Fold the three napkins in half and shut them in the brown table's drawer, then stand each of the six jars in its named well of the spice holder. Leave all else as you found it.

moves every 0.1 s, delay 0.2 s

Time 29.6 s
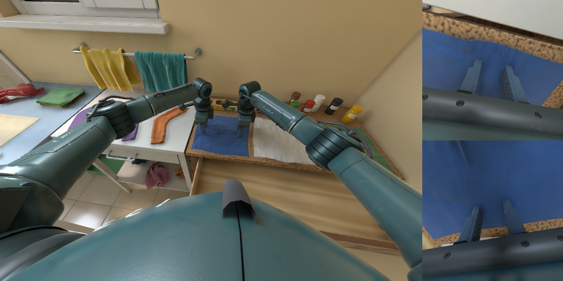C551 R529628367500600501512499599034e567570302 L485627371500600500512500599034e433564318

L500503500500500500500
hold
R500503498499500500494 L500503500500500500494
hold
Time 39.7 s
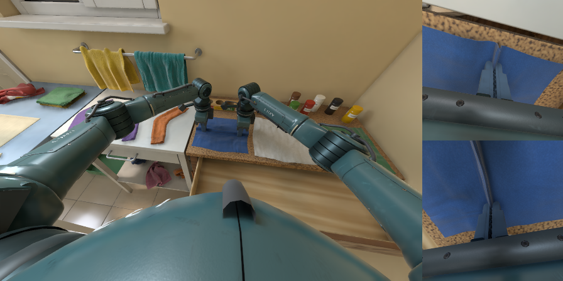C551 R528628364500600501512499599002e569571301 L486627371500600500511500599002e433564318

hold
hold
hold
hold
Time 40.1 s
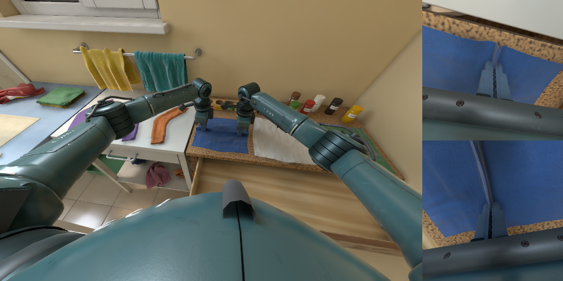C551 R528628364500600501512499599002e569571301 L485627371500600500511500599002e433564318

hold
R500499500 L500499500
R500495500 L500495500
R500488500 L500488500
R500483500 L499483500
R500481501 L499482500e497488503
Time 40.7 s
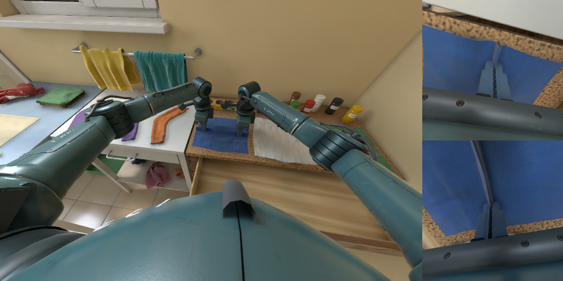C551 R528626364500600501512499599002e569571301 L485626371500600500511500599002e433564318

R500481501e499495502 L500482500
R500481500 L500481499
R500482499 L500482498
R500481500 L500482499
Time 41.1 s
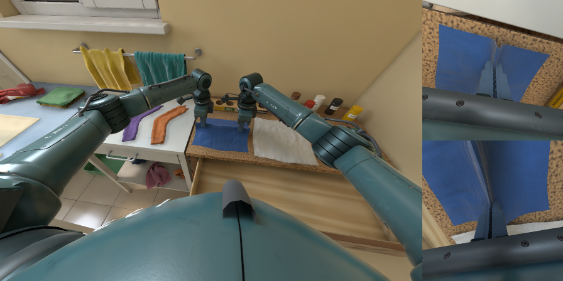C551 R527618364500600501512499599002e570568302 L485618371500600500511500599002e431560319

R500482500 L500482499
R500482500 L500482499
R500482499 L499482498
R500482499 L499482497
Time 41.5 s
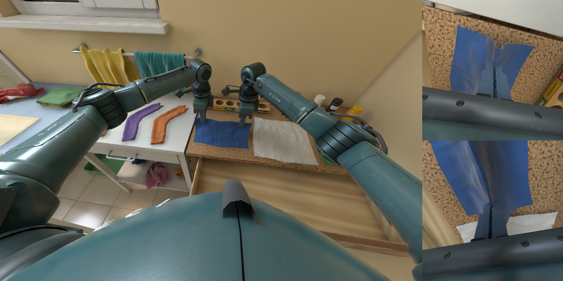C551 R527611364500600501512499599002e571565303 L485610370500600500511500599002e430557319

R500482499 L499482497
R499482498 L500482497
R499482498499499500500 L500482497
R500484499 L500484497
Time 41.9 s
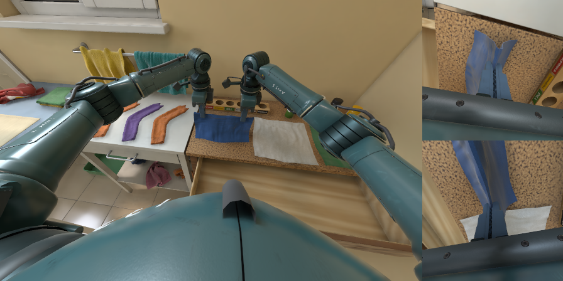C551 R527603364500600501512499599002e571562304 L485603369500600500511500599002e429554320

R500486499500500500500 L500486497
R500490499e504491501 L500490498
R500493499e504491501 L500493499
L500496499
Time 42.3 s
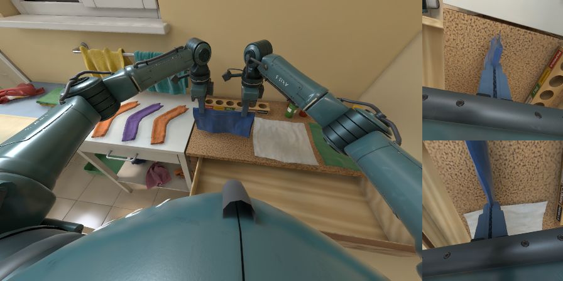C551 R527596363500600501512499599002e571559305 L485596368500600500511500599002e428551320

R500499500
R500500500
hold
hold
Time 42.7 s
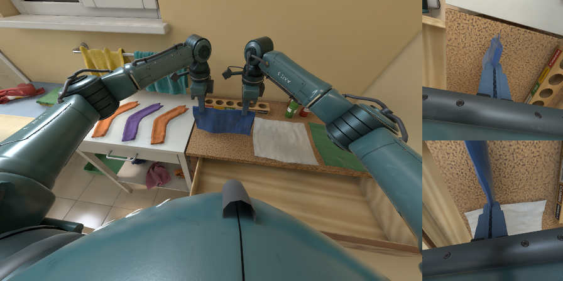C551 R527595363500600501512499599002e572556305 L485595368500600500511500599002e428550320

hold
hold
hold
hold
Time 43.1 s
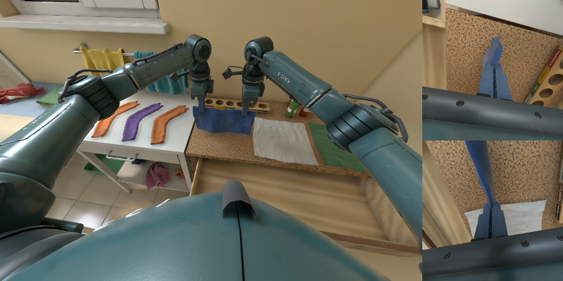C551 R527595363500600501512499599002e572556305 L485595368500600500511500599002e428550320

hold
R502500494e508499498 L502500494
R504500487e517496496 L504500487
R507499479e526493493 L506500479
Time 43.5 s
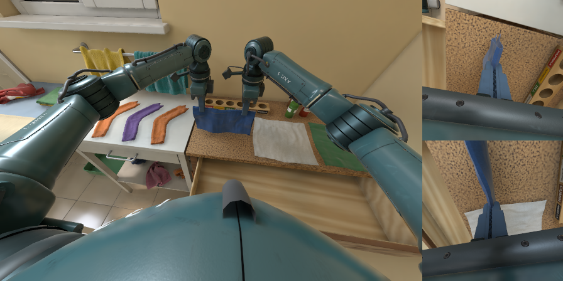C551 R527595363500600501512499599002e572556305 L485595368500600500511500599002e428550320

R509499474500500500500e530491491 L507500473
R509500472e529491490 L508500471499501500500
R508500472 L507500472
R507500473 L506500473
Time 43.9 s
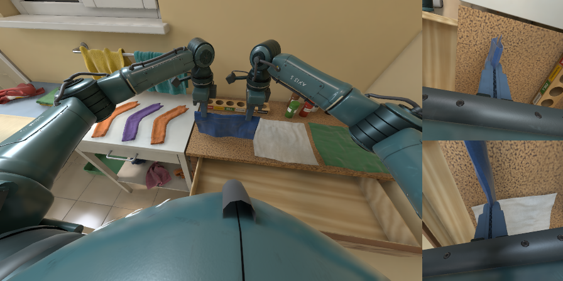C551 R531595352500600502512498599002e585553301 L489595357500600500512500599002e425552319

R506500474e519498490 L506501473e495500499
R505500475e518492491 L505501474
R505501475e516495491 L504501475
R504504474e515501490 L504504474
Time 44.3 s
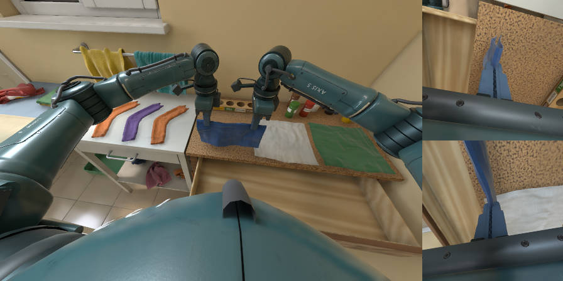C551 R533595342500600501512499599002e592553298 L491595347500600500512500599002e423553319

R504510474 L504509474
R504516475500500499500 L503516475
R502520479 L502520479
R501522486 L501522485
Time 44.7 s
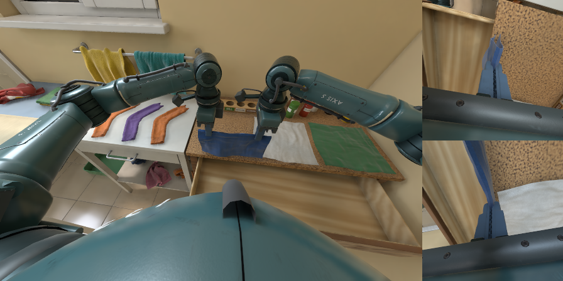C551 R536599330500600501512499599002e600553293 L493598335501600500512500599002e421556318

R501523493 L500522493
R500524497 L500524497
R500525498 L500525498
R500527499 L500527499
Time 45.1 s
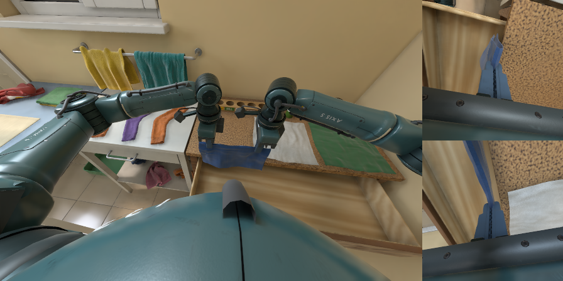C551 R536607326500600501512499599002e602557291 L494607331500600500512500599002e420560317

R500528500 L500528499
R500527500 L500527500
R500525500 L500524500
R500519500 L500519500
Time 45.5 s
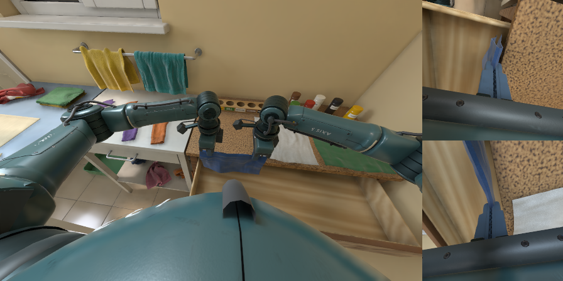C551 R536619325500600501511499599002e602562289 L494618330500600500512500599002e420565315

R500513500 L500514500
R500507500
L500502499
hold
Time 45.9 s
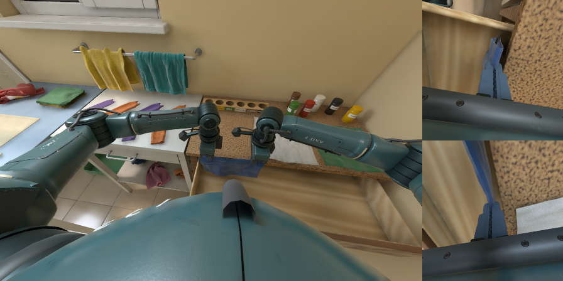C551 R536626325500600501511499599002e601566288 L494626330500600500512500599002e420569313

L500500500
hold
hold
hold
hold
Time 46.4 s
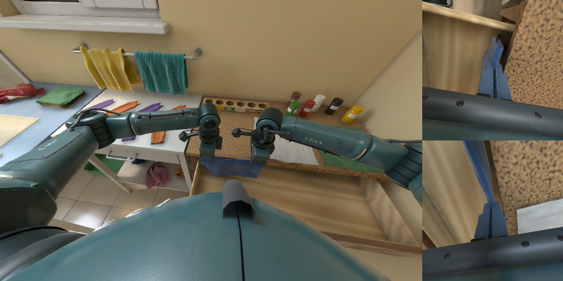C551 R536626325500600501511499599002e601566288 L494626330500600500512500599002e420569313

hold
R500502497 L500501498
R499504494 L499503494
R498506490 L498506490
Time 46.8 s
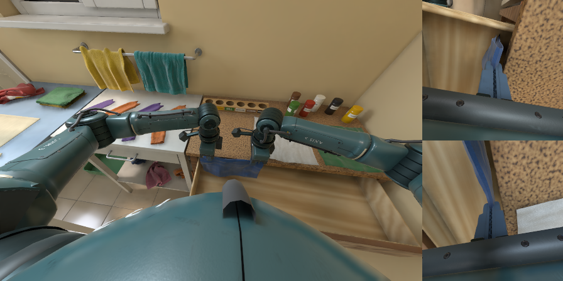C551 R536626325500600501511499599002e601566288 L494626330500600500512500599002e420569313

R498508487 L498508487
R498510486 L498509486
R499510487 L498510486
R499510488 L498511487
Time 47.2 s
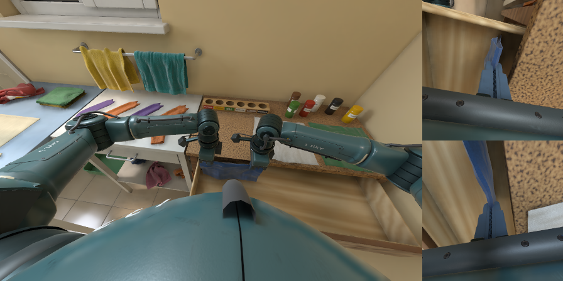C551 R535629320500600501511499599002e602567287 L493628325500600500512500599002e419571312

R498511488 L498511488
R498512487 L498511488
R499512488 L499511489500499500500
R499512489 L499512489
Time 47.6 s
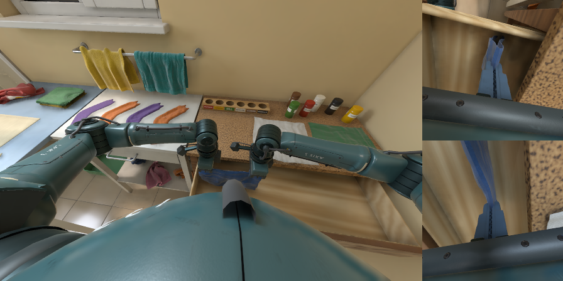C551 R534633315500600501511499599002e603570285 L493633320500600500512500599002e418574311

R498513490 L498513488
R498513490 L498513489e500503498
R499513489 L498513490e499503498
R499512489 L499512490
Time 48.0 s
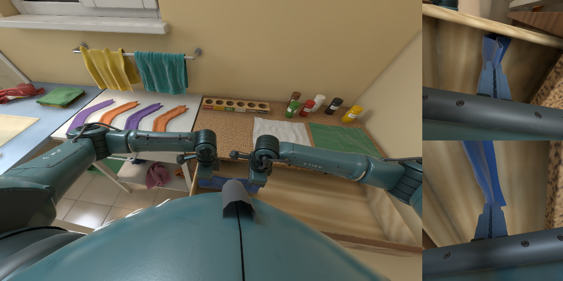C551 R534639310500600501511499599002e603573283 L492638315500600500512500599002e417577309

R499512489 L498512489
R498513489 L498512488
R499512489500501499500 L499512489
R499512488 L498512488
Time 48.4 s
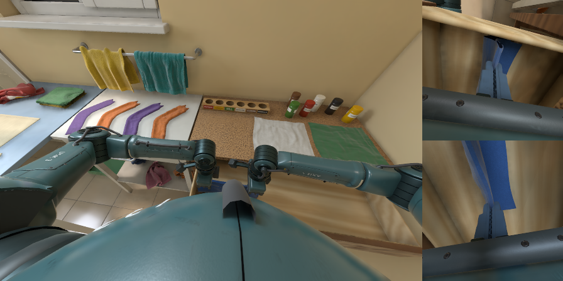C551 R534644305500600501511499599002e604575281 L492643310500600500512500599002e417579308

R499512489500500500500 L498512489
R498512489 L498512488
R498512489 L499512489
R499510489 L499510490
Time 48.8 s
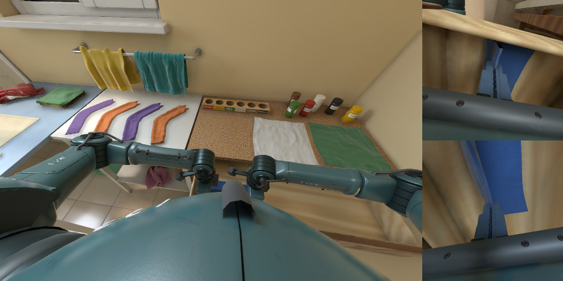C551 R533649301500600501512499599002e603578279 L491649305500600500512500599002e417582306

R499509490 L499509491
R499507493 L499507493
R499505496 L499505495
L499502497
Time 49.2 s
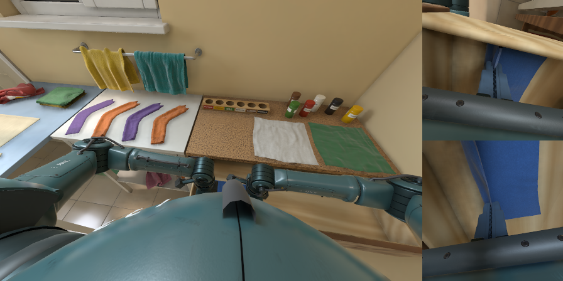C551 R532653296500600501512499599002e603581277 L491653301500600500512500599002e416584304

R500501499
hold
hold
R500499499 L500500499
R500499497 L499499497
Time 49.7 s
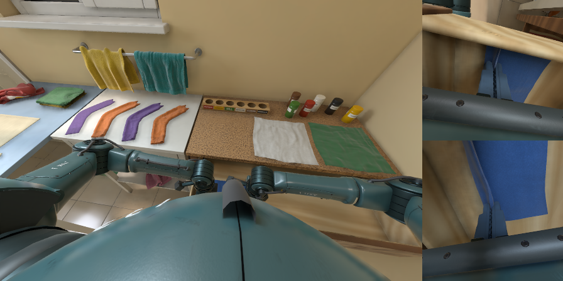C551 R532654295500600501512499599002e603582277 L490654300500600500512500599002e416585303

R499499494 L499499494
R499499492 L499499493
R499499492 L499499492
R499499492 L499499492
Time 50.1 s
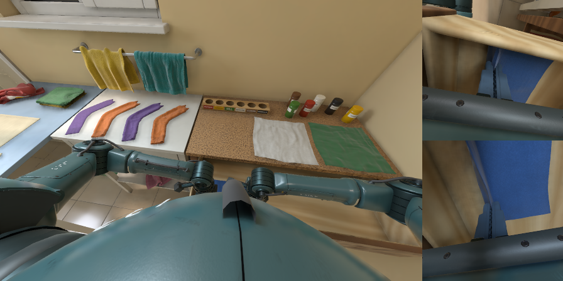C551 R532654293500600501512499599002e603582276 L490654298500600500512500599002e416585303

R499499493 L499499493
R500499494 L499499494
R500499496 L499499495
R500500497 L499499496
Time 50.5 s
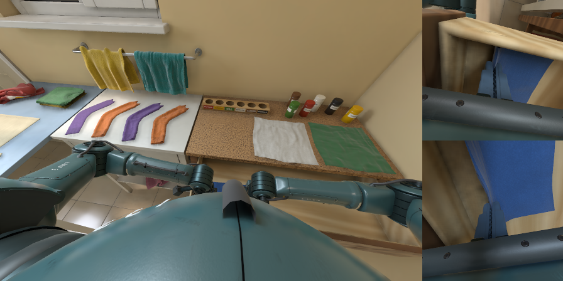C551 R532653290500600501512499599002e604582275 L490653295500600500512500599002e416586302

hold
R500500499
hold
hold
R500500500500500499520 L500500500500500500520
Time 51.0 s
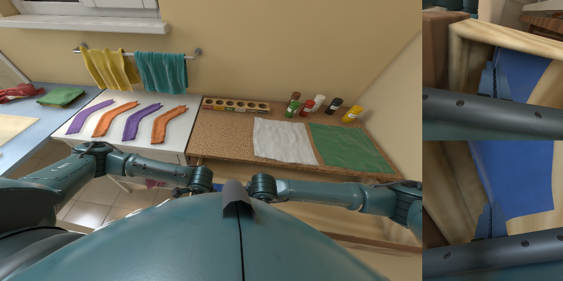C551 R532653289500600501512499599002e604582275 L490653294500600500512500599002e416586302

hold
hold
hold
hold
hold
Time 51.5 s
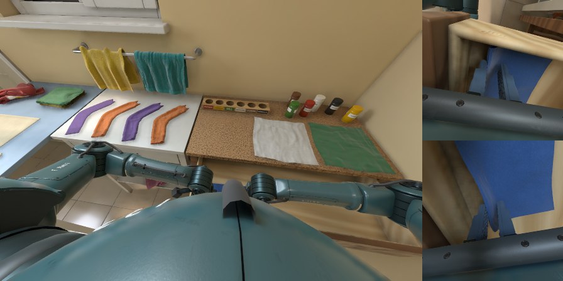C551 R532653289501600501512499599021e604583275 L490653294500600500512500599022e416586302

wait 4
R500494500 L500495500
R500488500 L500488500
R500480500 L500480501
R500475501500500500506 L500475501500500500506
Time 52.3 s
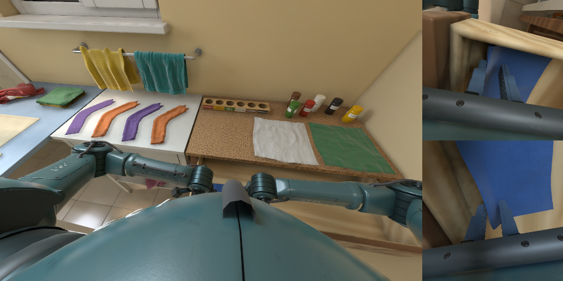C551 R532652289500600501512499599022e604582275 L490651294500600500512500599022e415586302

R500473504 L500473504
R501473507500500500510 L501474507500500501508
R502474510 L502474510
R502475513500500500505 L502475512500500500504
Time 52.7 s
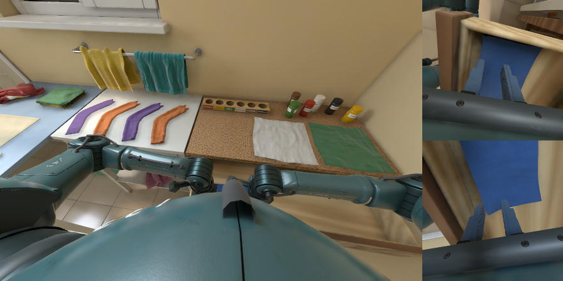C551 R532641290500600501512499599032e605579277 L490641295500600500512500599032e415583304

R502476513 L501476513
R502476513500500500504 L501477514500500500504
R502477515 L502477515
R502478516500500500504 L503478517500500500505
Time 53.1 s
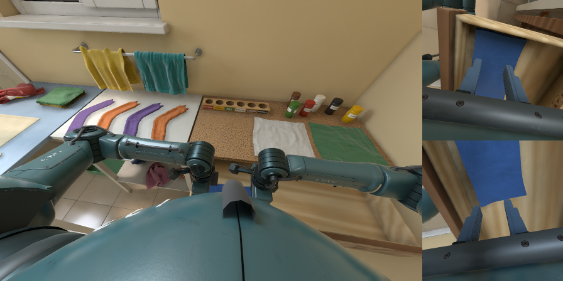C551 R532630295500600501512499599041e606574280 L490630300500600500511500599040e415578308

R502478517 L503479518e502484508
R502479518500500500503 L503480518500500500503
R502482517 L503482517
R502485516 L502485516
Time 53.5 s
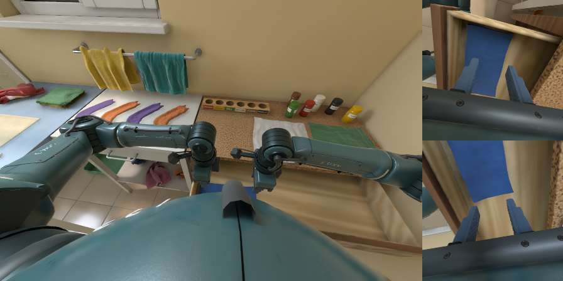C551 R533621303500600501512499599048e606569283 L491621308500600500511500599048e416572311

R502489513 L501489513
R501493509 L501492509
R500496504
hold
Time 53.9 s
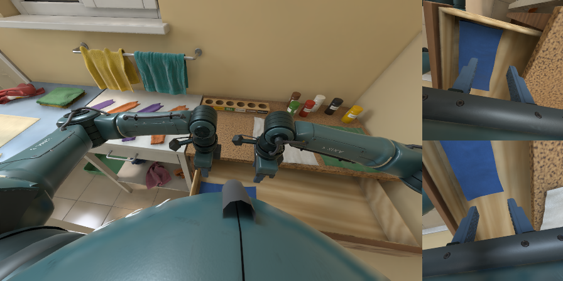C551 R534616309501600501512499599048e605565285 L492615314500600500511500599048e417568313

R500500500500500501500 L500500500
hold
hold
R503498509500499500500 L503498509
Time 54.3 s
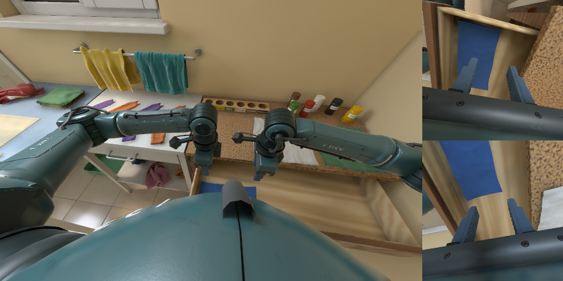C551 R534615310500600501512499599048e605564286 L492615314500600500511500599048e417567313

R506495519500499500503 L506496518500500500503
R509493531500499500500 L509493529500499500500
R510491538500498500500 L511491536500498500500
R512490542500498500500 L512490540500498500500
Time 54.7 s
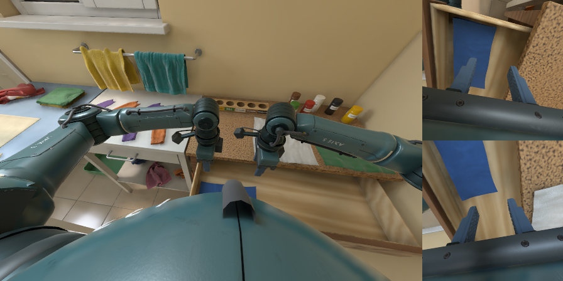C551 R536614315500600501511499599048e605564286 L493613319500600500511500599051e418566314

R512490542500498500500 L512490541500498500500
R512489542 L512491540
R512489543500498500500 L512491540501498500500
R512490543 L513490541
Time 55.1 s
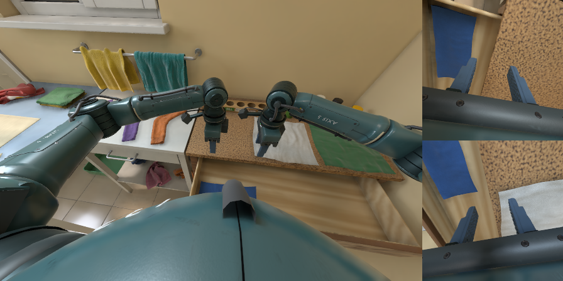C551 R540610333500600501508499600051e602560290 L498609337500600499508501600051e425563317

R512490542501498501500 L512490541500498499500
R512490543501498501500 L512490541
R511490542 L512491539501498500500
R510491539500499500500 L512491537
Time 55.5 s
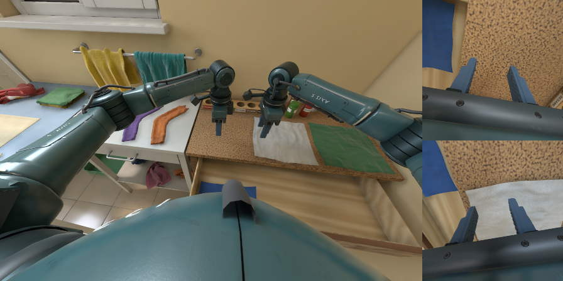C551 R545605352500600501506499600051e596556295 L503605354500600499506501600051e435558320

R510492533501498500500 L510492532501499500500
R507494525 L507494524501499500500
R505496517 L505496517501499500500
R502498509 L503498509
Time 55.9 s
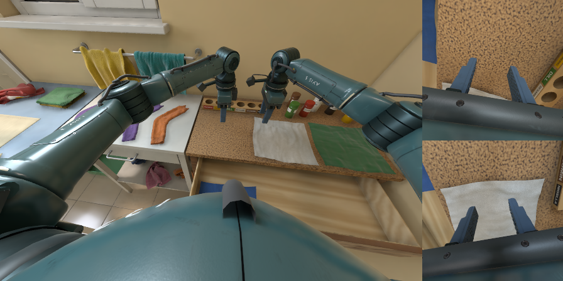C551 R549602367500600501503499600051e587552301 L507602368500600499504501600051e448553321

hold
R500500501
hold
hold
hold
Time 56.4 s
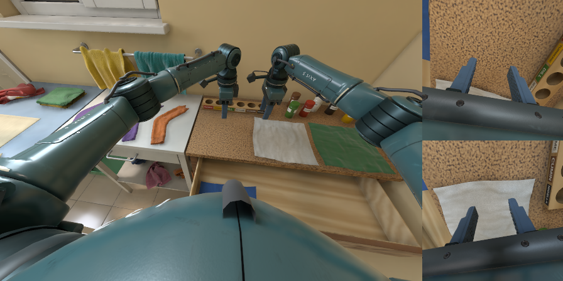C551 R550601371500600501503499600051e583550303 L508601372500600500503500600051e453551320

hold
B497499500
B489497500
B483496500
B485497500
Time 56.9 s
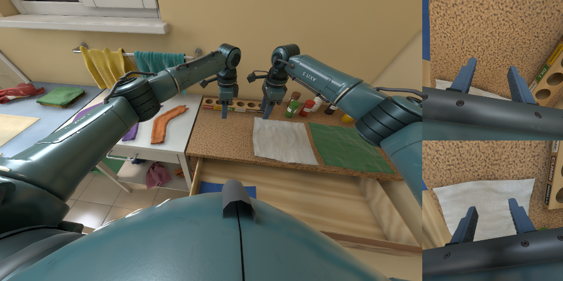C551 R550601371500600501503499600051e583550303 L508601372500600500503500600051e453551320

B493497499
B500493494
B503485487
B503477481
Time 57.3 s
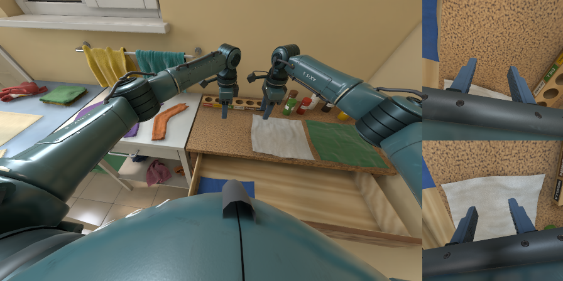C551 R550601371500600501503499600051e583550303 L508601372500600500503500600051e453551320

B503471477
B503468474
B503468473
B502470475
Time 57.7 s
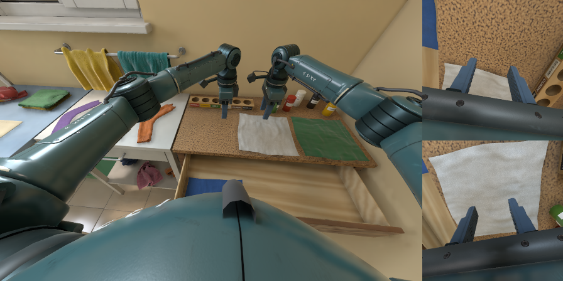C551 R550601371500600501503499600051e581550303 L508601372500600500503500600051e451551320

B502474479
B502480484
R499500500 B501488490
hold
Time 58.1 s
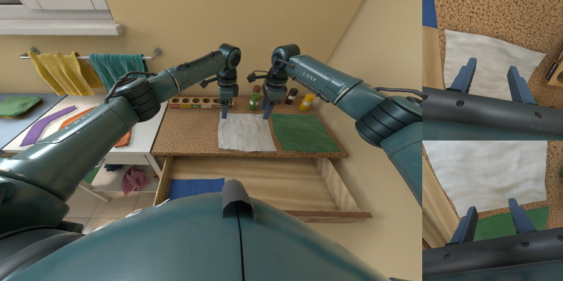C551 R550601371500600501503499600051e581550303 L508601372500600500503500600051e451551320

hold
hold
hold
hold
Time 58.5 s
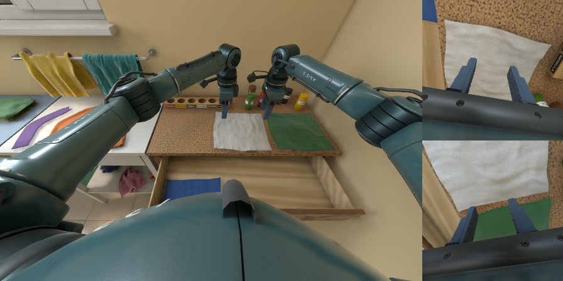C551 R550601371500600501503499600051e584550303 L508601372500600500503500600051e454551320

hold
R500506502 L500506502
R500512503 L500513503
R500520504 L499521505
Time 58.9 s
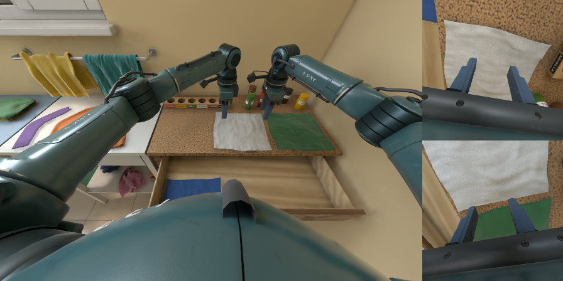C551 R550601371500600501503499600051e583550303 L508601372500600500503500600051e453551320

R501525505 L499525506
R501529505 L499528505
R500529504 L500528504
R500528502 L500528502
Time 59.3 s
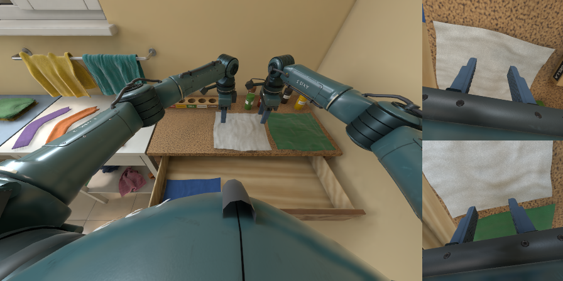C551 R550610373500600501503499600051e581553303 L507610374500600500503500600051e455554319

R500527501 L500527501
R500525501 L500524500
R500522500 L500521500
R500517500 L500516500
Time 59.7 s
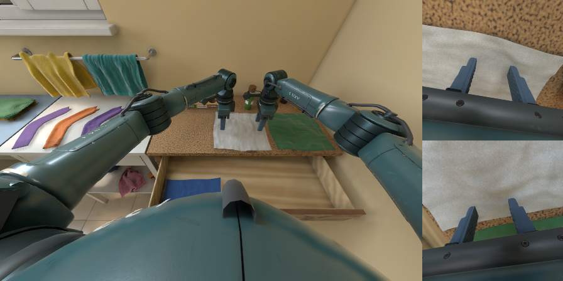C551 R550622373500600501503499600051e577558303 L507622375500600500503500600051e459559318

R500512500 L501511500
L500506500
R500502500
hold
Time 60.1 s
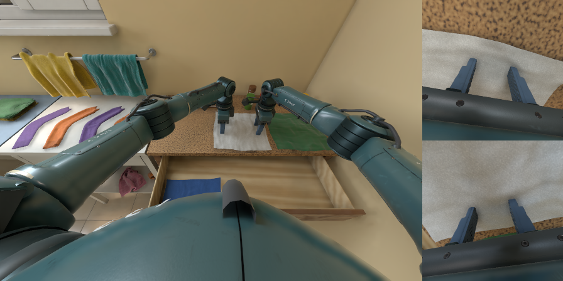C551 R550628374500600501503499600051e575561303 L507628375500600500503500600051e461562317

hold
R500502500500500500496 L500503500500499500496
hold
L500503500500500500496
hold
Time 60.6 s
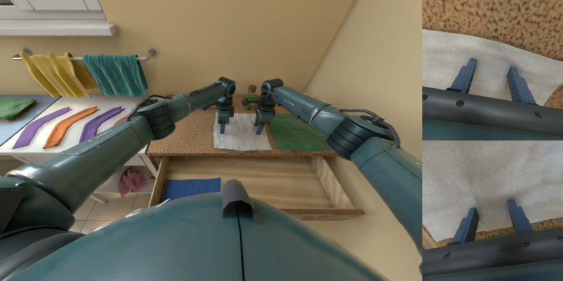C551 R550628374500600501503499600047e575561303 L507628375500600500503500600048e461562317

R500502500500500500495 L500503501500500500494
hold
R500502501500500500497
hold
